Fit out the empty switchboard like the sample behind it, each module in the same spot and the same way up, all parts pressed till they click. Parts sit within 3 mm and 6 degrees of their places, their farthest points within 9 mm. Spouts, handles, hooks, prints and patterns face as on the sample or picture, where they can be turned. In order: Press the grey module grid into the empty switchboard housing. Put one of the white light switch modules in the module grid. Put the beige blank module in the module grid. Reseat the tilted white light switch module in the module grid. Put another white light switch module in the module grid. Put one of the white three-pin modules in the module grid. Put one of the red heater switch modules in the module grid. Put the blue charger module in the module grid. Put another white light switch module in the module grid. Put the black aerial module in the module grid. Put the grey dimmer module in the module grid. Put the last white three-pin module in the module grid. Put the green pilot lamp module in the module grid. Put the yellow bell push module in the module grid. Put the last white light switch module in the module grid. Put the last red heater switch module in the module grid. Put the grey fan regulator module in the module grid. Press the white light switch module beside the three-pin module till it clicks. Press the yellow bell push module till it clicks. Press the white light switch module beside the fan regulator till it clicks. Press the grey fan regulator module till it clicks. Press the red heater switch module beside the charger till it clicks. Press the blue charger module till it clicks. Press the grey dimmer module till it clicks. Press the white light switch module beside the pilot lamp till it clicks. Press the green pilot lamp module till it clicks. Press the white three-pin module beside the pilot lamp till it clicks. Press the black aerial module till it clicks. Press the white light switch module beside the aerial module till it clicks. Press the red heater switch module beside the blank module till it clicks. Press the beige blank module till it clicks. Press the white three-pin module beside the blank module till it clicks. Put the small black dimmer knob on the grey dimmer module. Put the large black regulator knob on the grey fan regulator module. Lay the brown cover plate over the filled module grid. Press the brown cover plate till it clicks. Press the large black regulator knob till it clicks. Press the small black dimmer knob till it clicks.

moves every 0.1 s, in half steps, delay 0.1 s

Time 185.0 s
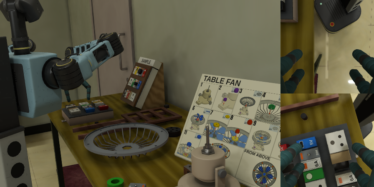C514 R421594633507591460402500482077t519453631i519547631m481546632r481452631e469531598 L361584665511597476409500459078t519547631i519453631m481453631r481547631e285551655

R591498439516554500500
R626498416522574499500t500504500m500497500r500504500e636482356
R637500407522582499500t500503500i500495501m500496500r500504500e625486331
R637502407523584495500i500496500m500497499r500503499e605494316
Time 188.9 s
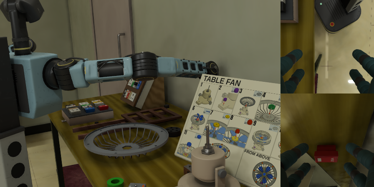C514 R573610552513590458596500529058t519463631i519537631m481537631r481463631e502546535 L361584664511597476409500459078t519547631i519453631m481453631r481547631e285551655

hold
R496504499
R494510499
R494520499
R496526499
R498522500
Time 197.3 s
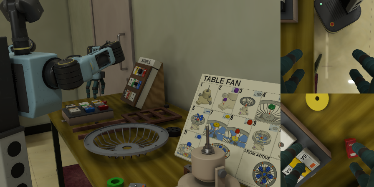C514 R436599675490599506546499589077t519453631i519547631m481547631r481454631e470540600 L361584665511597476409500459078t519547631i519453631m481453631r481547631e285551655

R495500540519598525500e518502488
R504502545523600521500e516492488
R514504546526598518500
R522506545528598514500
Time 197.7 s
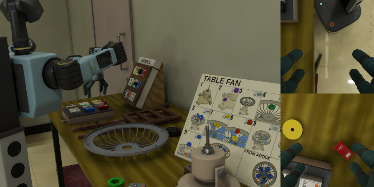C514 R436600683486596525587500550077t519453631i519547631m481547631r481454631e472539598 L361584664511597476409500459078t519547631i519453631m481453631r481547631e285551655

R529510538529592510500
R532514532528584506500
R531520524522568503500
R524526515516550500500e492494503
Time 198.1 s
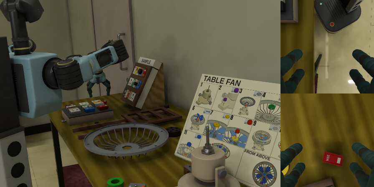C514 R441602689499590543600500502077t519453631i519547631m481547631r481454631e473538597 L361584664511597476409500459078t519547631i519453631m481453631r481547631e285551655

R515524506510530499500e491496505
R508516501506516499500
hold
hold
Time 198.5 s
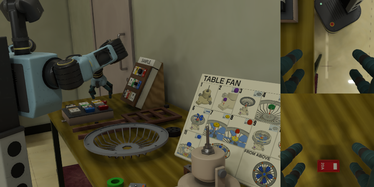C514 R443605691505588546599500488077t519453631i519547631m481547631r481454631e472537598 L361584665511597476409500459078t519547631i519453631m481453631r481547631e285551655

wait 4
R503500496
hold
hold
R501498496
R501498496
hold
hold
R501512496t500512500i500489500m500488500r500511500
R501524494
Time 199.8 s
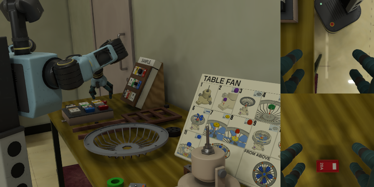C514 R443605690505588547599500488077t519454631i519547631m481546631r481454631e472537598 L361584664511597476409500459078t519547631i519453631m481453631r481547631e285551655

R501530494t500512500i500489500m500488500r500511500
R501528494t500512500i500489500m500488500r500511500
Rt500505500i500489500m500490500r500511500
Rt500505500i500495500m500495500r500505500
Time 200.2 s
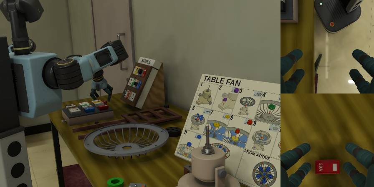C514 R443610690505588546599500488047t519470631i519533631m481532631r481467632e473539598 L361584665511597476409500459078t519547631i519453631m481453631r481547631e285551655

Rt500503500i500495500m500496500r500505500
R501496496t500505499i500494498m500493498r500507498
R501474496t500510498i500485496m500484496r500516496
R497450492500498500500t500515495i500478492m500475492r500525492
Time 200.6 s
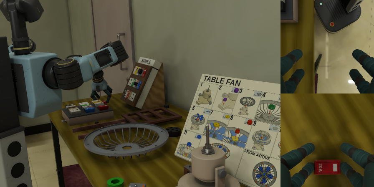C514 R443610690505588546599500488035t519474631i519526631m481528631r481471631e473539598 L361584664511597476409500459078t519547631i519453631m481453631r481547631e285551655

R478426467500490500500t500498501i500503501m500498500r500503500
R458418436500480500500m500498500e525442463
R438422405500472500500r500503500
R426436385500466500500m500496500r500505500
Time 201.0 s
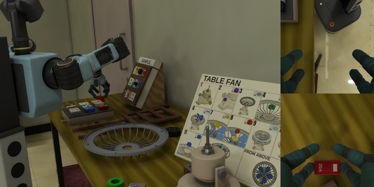C514 R439599684502588547600500495030t519476631i519522630m481529631r481471632e477531593 L361584665511596476409500459078t519547631i519453631m481453631r481547631e285551655

R418450374500462500500m500495500r500505499e536454444
R416460370498460500500i500501500r500506499e529462449
R414472368498458500500m500494499e524468455
R414482370498460502500m500493499r500506499e519476462
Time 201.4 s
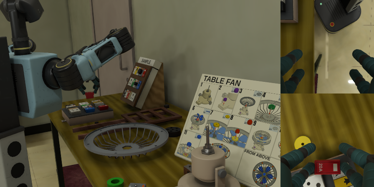C514 R426591664493588547599499516035t519474631i519526631m481529632r481471632e482524584 L361584664511596476409500459078t519547631i519453631m481453631r481547631e285551655

R423496381498462502500r500507499
R433510396498468502500m500492498r500507498
R452524423498476500500r500508498
R468534451m500492498
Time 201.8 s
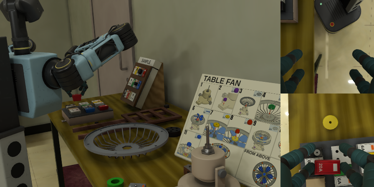C514 R413590645483588545593500536036t519474631i519526631m481529632r481471632e484522580 L361584664511597476409500459078t519547631i519453631m481453631r481547631e285551655

R483528474498492502500m500491498r500509498
R494516487
Rm500490498
R501500496500500500500r500510498
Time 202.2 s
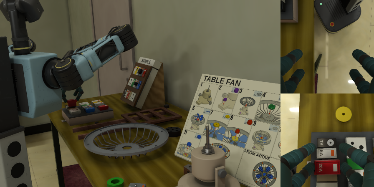C514 R410594641481588543592500540036t519474631i519526631m481528632r481472631e484523581 L361584665511597476409500459078t519547631i519453631m481453631r481547631e285551655

hold
Rm500489497r500511498
hold
R500504498m500488497r500512497
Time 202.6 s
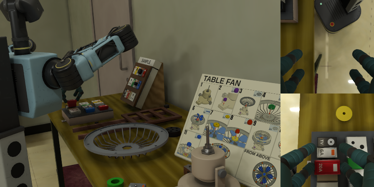C514 R410594641481588543592500540036t519474631i519526631m481528631r481472631e484523581 L361584664511597476409500459078t519547631i519453631m481453631r481547631e285551655

R500512498498500500500
R500520500m500488497
R500524500498502498500r500513497
R500524498m500487497e492504511
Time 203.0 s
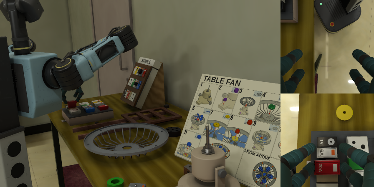C514 R410597641481589542592500540036t519474631i519526631m481528631r481472631e484525582 L361584664511597476409500459078t519547631i519453631m481453631r481547631e285551655

R501522496r500514497e495504509
R501522496500500500500m500486497e497506506
R501522496e499508506
R500522498r500515497
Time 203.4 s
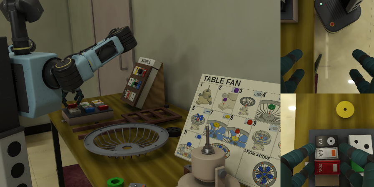C514 R410601641482589542592500539036t519474631i519526631m481528631r481472631e483525584 L361584664511597476409500459078t519547631i519453631m481453631r481547631e285551655

R500522498r500515496
R500518498m500485497r500516496
hold
Rm500484496r500516496
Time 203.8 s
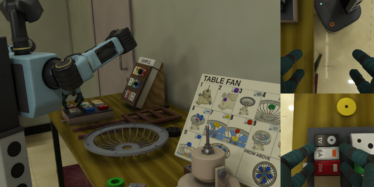C514 R410604641482589542592500539036t519474631i519526631m481528631r481472631e483527585 L361584664511597476409500459078t519547631i519453631m481453631r481547631e285551655

R501506496
Rr500517496
Rm500483496
R500504498
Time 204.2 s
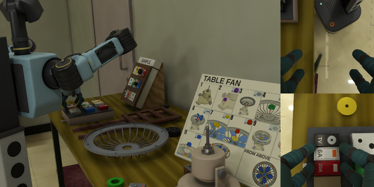C514 R410604641482589542592500539036t519474631i519526631m481528631r481472631e483527585 L361584664511597476409500459078t519547631i519453631m481453631r481547631e285551655

Rt500490500i500510500m500493498r500508498
R500502498t500484500i500515500m500501499r500500499
R500500498i500514500m500503499r500497499
R500496498m500505500r500495500
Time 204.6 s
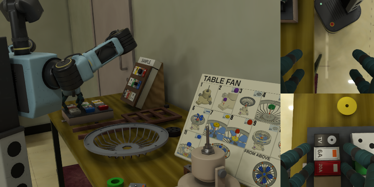C514 R410604641482589542592500539060t519461631i519538631m481530631r481471631e483527585 L361584664511597476409500459078t519547631i519453631m481453631r481547631e285551655

R500490498m500506500r500493500
R501480496m500509501r500491501
R501470496m500508501r500491501
R501458496m500506500r500494500
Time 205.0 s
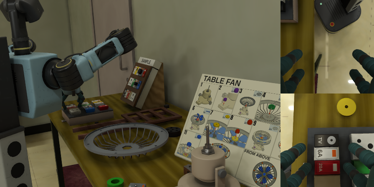C514 R410602641482589542592500539066t519459631i519541631m481538631r481462631e483526584 L361584664511597476409500459078t519547631i519453631m481453631r481547631e285551655

R500452498
R500454498m500502500r500498500
R500464498e499482490
Re499488494
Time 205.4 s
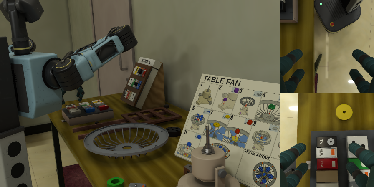C514 R410594641482589542592500539066t519459631i519541631m481541631r481459631e483523581 L361584664511597476409500459078t519547631i519453631m481453631r481547631e285551655

hold
hold
hold
R524490489500504502500t500509500i500490500m500491500r500509500
R549484478501510504500t500512500i500488500m500488500r500512500
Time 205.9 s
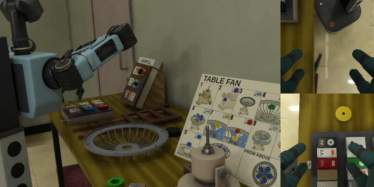C514 R410593641482589542592500539066t519459631i519541631m481541631r481458631e484522580 L361584665511597476409500459078t519547631i519453631m481453631r481547631e285551655

R589482465501516508500t500512500i500488500m500488500r500512500
R619488455503522510500t500503499i500495499m500495499r500505499e571520374
R642494450502528512500t500509498i500486497m500487497r500514497
R650498449502530512500t500504499i500495499m500495499r500505499
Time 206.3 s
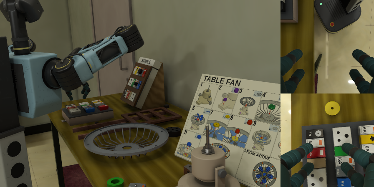C514 R425591636482588545595504530043t519470631i519529631m481530631r481470631e495525562 L361584664511596476409500459078t519547631i519453631m481453631r481547631e285551655

R655502454502532512500t500510498i500487497m500486497r500513497
R660506460504532513500t500497501i500505501m500504501r500496501
R663510473504534513500
R664510483504534513500e494552388
